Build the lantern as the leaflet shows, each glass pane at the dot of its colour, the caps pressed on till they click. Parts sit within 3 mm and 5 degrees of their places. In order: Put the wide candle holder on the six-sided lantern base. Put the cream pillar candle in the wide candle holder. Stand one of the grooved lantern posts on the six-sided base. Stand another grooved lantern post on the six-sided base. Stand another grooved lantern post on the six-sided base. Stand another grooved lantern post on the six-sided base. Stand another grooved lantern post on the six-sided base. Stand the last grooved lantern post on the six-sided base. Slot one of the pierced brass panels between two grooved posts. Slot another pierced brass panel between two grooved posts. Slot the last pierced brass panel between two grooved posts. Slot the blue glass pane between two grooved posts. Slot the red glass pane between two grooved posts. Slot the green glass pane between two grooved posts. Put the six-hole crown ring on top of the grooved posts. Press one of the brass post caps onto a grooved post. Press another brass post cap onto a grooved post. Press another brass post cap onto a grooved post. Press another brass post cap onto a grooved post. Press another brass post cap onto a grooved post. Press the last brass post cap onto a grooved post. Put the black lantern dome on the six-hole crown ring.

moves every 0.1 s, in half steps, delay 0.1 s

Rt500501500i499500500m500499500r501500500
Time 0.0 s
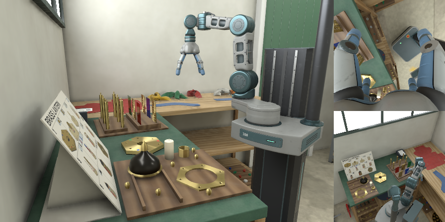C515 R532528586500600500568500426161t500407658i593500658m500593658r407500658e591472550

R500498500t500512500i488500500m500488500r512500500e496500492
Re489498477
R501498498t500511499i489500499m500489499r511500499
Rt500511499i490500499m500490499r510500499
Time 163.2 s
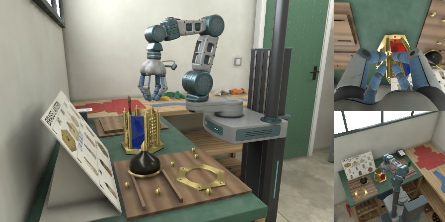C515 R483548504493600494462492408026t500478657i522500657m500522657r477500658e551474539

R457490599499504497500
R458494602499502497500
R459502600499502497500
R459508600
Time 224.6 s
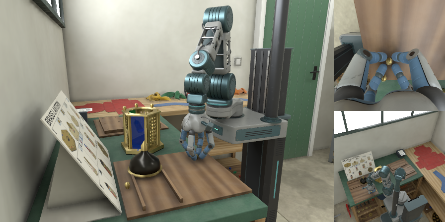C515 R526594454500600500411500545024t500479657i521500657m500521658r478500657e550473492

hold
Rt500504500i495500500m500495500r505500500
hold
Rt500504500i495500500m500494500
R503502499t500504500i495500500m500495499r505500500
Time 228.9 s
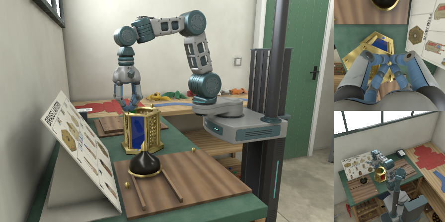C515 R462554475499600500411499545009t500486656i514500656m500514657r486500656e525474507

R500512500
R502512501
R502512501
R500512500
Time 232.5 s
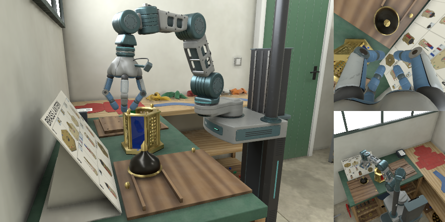C515 R464545441492600498402492480036t500473657i527500657m500527657r473500657e523479490

R505526443502462507500
R506530441502462507500
R503532442502462507500
R503534444502462505500
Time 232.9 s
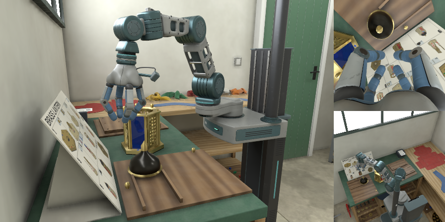C515 R465551429488599497412488453036t500472657i527500657m500527657r473500657e522483482

R505536443502464505500
R505540443502464507500
R505548443502462507500
R504558444502462507500
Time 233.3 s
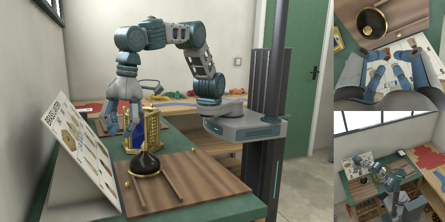C515 R465559417485599496429486431036t500472657i527500657m500527657r473500657e521488474

R502570450502464507500
R502580463502468507500
R502574477502474507500
R499554489501484504500
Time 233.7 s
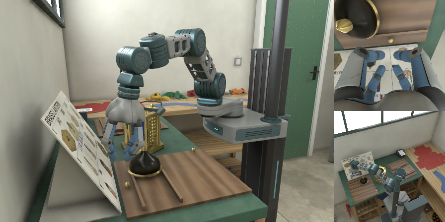C515 R466573406482598494450485414036t500472657i527500657m500527657r473500657e520495467

R499532497
R500514500499498502500
hold
hold
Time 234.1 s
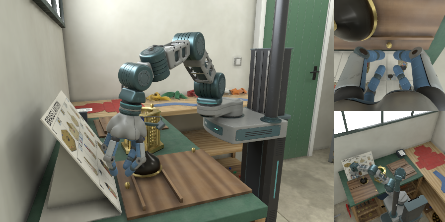C515 R466582404480598493457485411036t500472657i527500657m500527657r473500657e519498465

R499498502
hold
hold
R499498502
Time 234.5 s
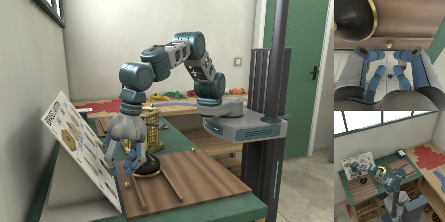C515 R466581404480598493457485411036t500472657i527500657m500527657r473500657e519497465

hold
hold
hold
R500512500501500498500
R500526500
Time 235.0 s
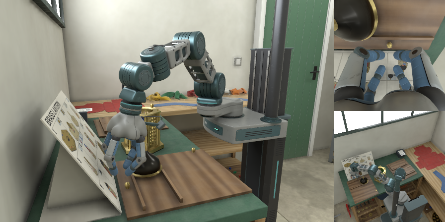C515 R466581405480598493457485411036t500472657i527500657m500527657r473500657e519497465

R498544499
R499554502
R500546500
R500530500
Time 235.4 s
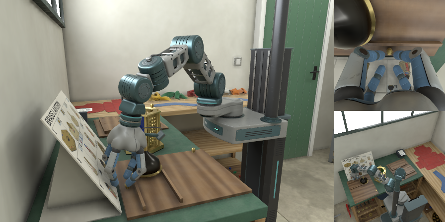C515 R466592405481598493457486411036t500472657i527500657m500527657r473500657e517501463

R500514500
hold
hold
Rt500504500i495500500m500496500r504500500
hold
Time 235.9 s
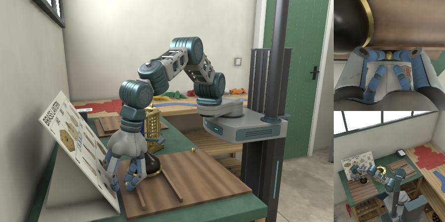C515 R466593405481598493457485411035t500472657i527500657m500527657r474500657e517502463

Rt500504500m500496500r504500500
R499502502t500504500i496500500m500496500r504500500
Rt500501499i497500498m500498499r502500499
Rt500504498i492500496m500494497r506500497
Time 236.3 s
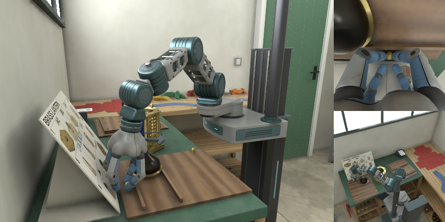C515 R466593405481598493457485411027t500477657i523500658m500522657r478500657e517502463

R500500500
R500490500i494500498m500495498r505500498
R501480498
R500476500t500504499
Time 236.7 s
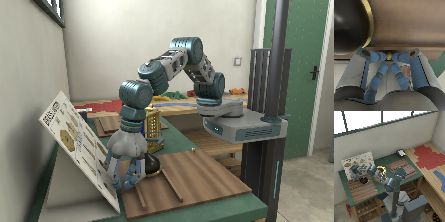C515 R466592405481598493457485411020t500478656i520500656m500517654r484500654e517501463

R500478500
R500486500
hold
hold
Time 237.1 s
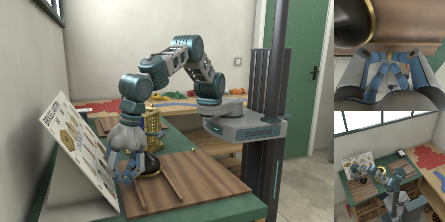C515 R466589405481598493457485411018t500478657i521500657m500516654r485500654e518500464

hold
hold
hold
R501500498
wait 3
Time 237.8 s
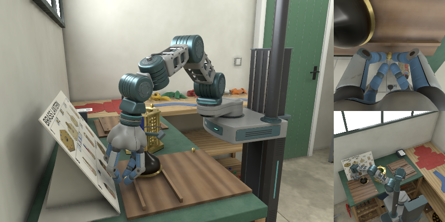C515 R466589404481598493457485411018t500478657i521500657m500515654r485500654e518500464

R511500504
R525500507
R542500508
R550498509
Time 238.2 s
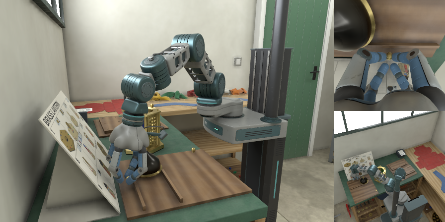C515 R469589405481598493457485411018t500478657i521500657m500515654r485500654e519498464

R554498510
R552500509
R547502510
R539506509
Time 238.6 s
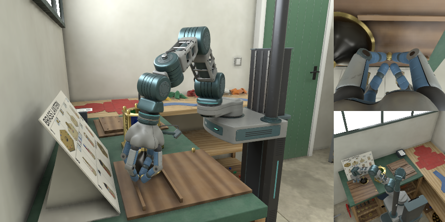C515 R479589407480598493457485411018t500478657i521500657m500515654r485500654e525492466

R523512506
R510518501
R502520501
R502518501t500503499i496499499
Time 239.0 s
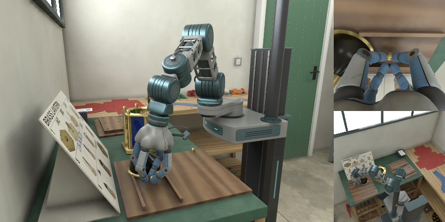C515 R485591408480598493457485411018t500478657i521500657m500515654r485500654e527491467

Rt500501500i499500500
R500504500t500499500i501500500m500501500r499500500
Rt500497500i503500500m500504500r496500500
hold
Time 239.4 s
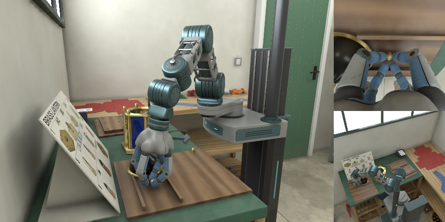C515 R485594408481598493457485411019t500478657i521500657m500516654r485500654e527492466

hold
R500502500501500498500t500498500i502500500m500501500r499500500
R504502501502500494500
R506502502504500489500t500498500i502500500
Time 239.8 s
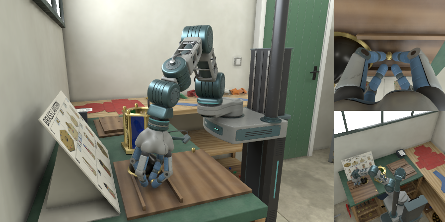C515 R485594408481598493457486411024t500476656i523500657m500519654r481500654e527492466

R509504503507500481500t500498501
R509504505508498477500t500498501
R507504505507498479500
R505502504505498485500
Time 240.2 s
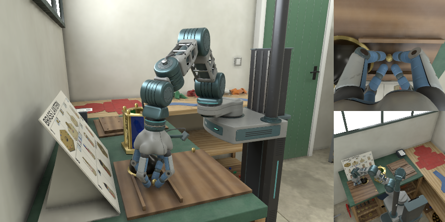C515 R487594409493600497457495410025t500475657i524500656m500519654r481500654e523495465

R504500501503500491500
hold
R500500500t500501500m500501500r498500500
Rt500501500m500502501r497500501
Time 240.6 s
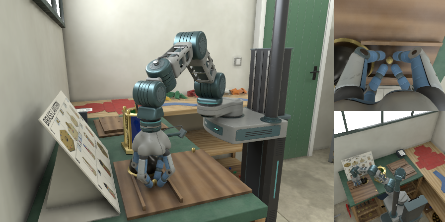C515 R488595409501600500457501410027t500474657i525500656m500520654r481500654e521497464

hold
R504500501m500502501
R508500503497498501500t500505500i496500501m500500503r500500503
R508500503t500511500i490500501m500494502r506500502
Rt500511501i490500501m500492502r508500502
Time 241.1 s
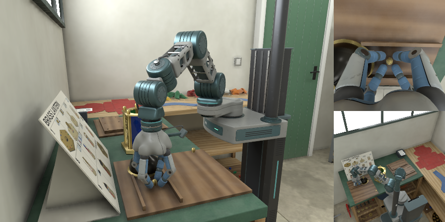C515 R489595409500600500457500410027t500476657i524500657m500521656r479500656e521496465

Rt500502499i496500499m500497499r503500499
Rt500508496i487500494m500487494r512500494
Rt500513492i481500488m500480488r519500488
Rt500515492i478500487m500478487r522500487
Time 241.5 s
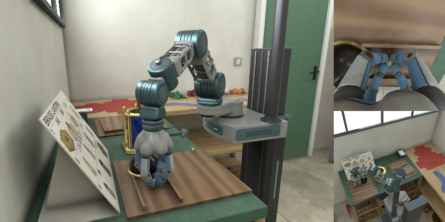C515 R490595409500600499458500409011t500485656i515500657m500515656r485500656e521496465

Rr521500488
Rt500513493
hold
hold
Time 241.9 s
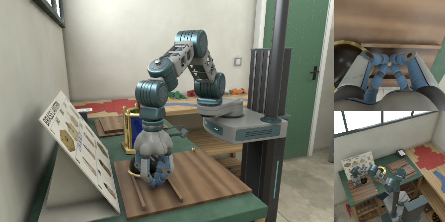C515 R489595409500600499457499409010t500486656i514500656m500514656r486500656e521496465

R500488500
R499472502
R499448508
R499428516
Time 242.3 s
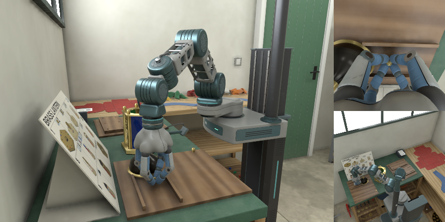C515 R489591410500600499457499409010t500486656i514500656m500514656r486500656e522493467

R496414530
R493410544
R492414561
R490420571
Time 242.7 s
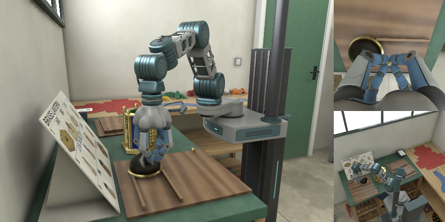C515 R489575415500600499457499409010t500486656i514500656m500514656r486500656e524486475

R489430581
R487442587503498499500
R485454592
R483464598
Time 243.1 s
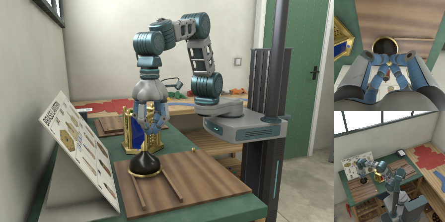C515 R486559434500600499458499409010t500486656i514500656m500514656r486500656e528476494

R482470602
R481476604
R484480602
R483484598
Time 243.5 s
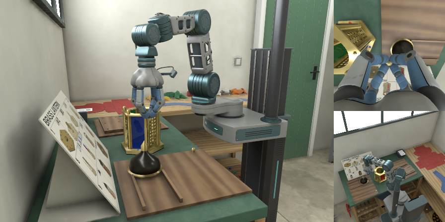C515 R482553456500600499458499409010t500486656i514500656m500514656r486500656e531473509

R486490584
R489498564503502499500
R494506536
R497510516
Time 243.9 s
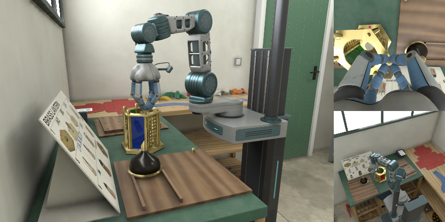C515 R479551471500600499458499409010t500486656i514500656m500514656r486500656e533472517

R499508504500500500500
hold
hold
hold
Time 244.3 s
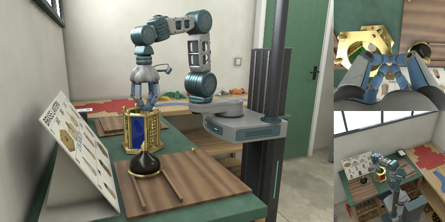C515 R479553473500600500457500409010t500486656i514500656m500514656r486500656e533472518

R500500500
R500502500
R499506502502500501500
R499510502
R500510500
R500510500
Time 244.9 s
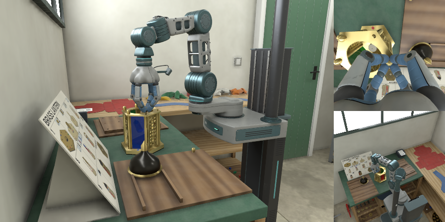C515 R479554473500600500458500409010t500486656i514500656m500514656r486500656e533472517

R500512500
R500512500
R500512500
R500512500
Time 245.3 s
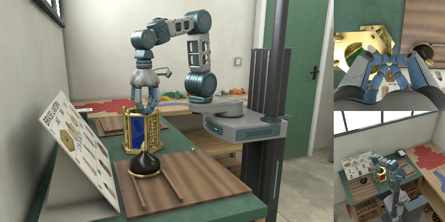C515 R479556473500600500458500409009t500486656i514500656m500514656r486500656e532472517

R500516500
R499520502
hold
R498500499
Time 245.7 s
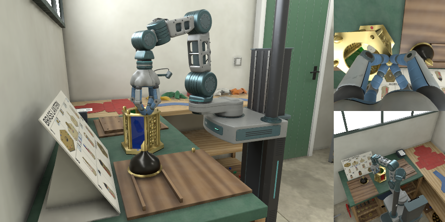C515 R479557473499600500458500409009t500486656i514500656m500514656r486500656e532472517

R498500499
hold
hold
hold
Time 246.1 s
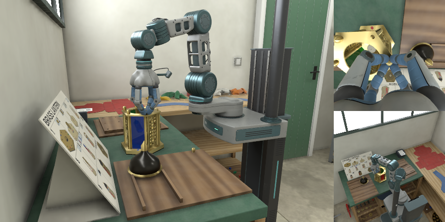C515 R479556473500600500457500409009t500486656i514500656m500514656r486500656e532472517

hold
R500500500
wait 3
Rt500510495i484500491m500484491r516500491
Rt500503498i495500497m500495497r505500497
Rt500499500i501500500m500501500r499500500
Rt500497500i503500500m500503500r497500500
hold
hold
R500500500t500499500i501500500m500501500r499500500
R500490500
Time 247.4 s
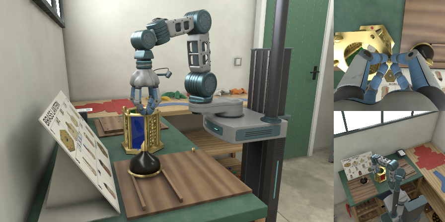C515 R479556473500600500457500409016t500482656i517500656m500517656r483500656e532472517

R501480503i501500500m500501500
R506476502t500498501i502500501m500502501r498500501
R513476500i503500501m500503501r497500501
R533476497t500498501m500503501
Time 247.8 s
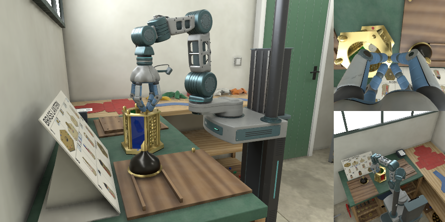C515 R480552473500600500457500410019t500481657i519500657m500518656r482500656e533472518

R554480496500498500500t500498501r498500501
R574494494m500502501
R585510493500498500500i501500500
R592528492r499500500
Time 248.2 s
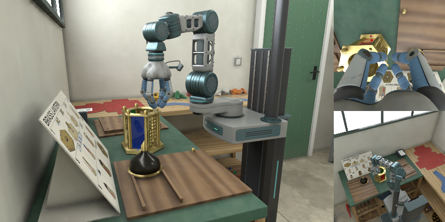C515 R492550472499600500458500409023t500479658i521500657m500521657r479500657e541471522

R592542492501498498500
R587554492501496498500
R582562495
R576568495
